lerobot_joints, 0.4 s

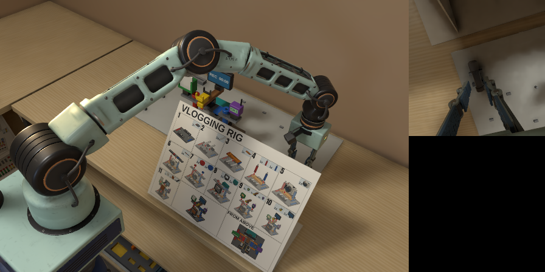R joints 9 69 -40 59 41 64 -47, 609 -300 73, 0 -1 -100, 0 100 -1, 34. Torso joints 420. Base. Camera -195 -510 912, 60 42 -69, 61 -79 5
{"j1.pos": 8.9, "j2.pos": 68.9, "j3.pos": -40.1, "j4.pos": 59.2, "j5.pos": 41.4, "j6.pos": 64.2, "j7.pos": -46.5, "grip.pos": 24, "t1.pos": 419.7, "forward.pos": 0.0, "left.pos": 0.0, "turn_left.pos": 0.0}

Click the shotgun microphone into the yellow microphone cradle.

{"j1.pos": 8.8, "j2.pos": 69.3, "j3.pos": -39.5, "j4.pos": 60.0, "j5.pos": 41.5, "j6.pos": 63.0, "j7.pos": -47.7, "grip.pos": 24, "t1.pos": 419.6, "forward.pos": 0.0, "left.pos": 0.2, "turn_left.pos": 0.0}
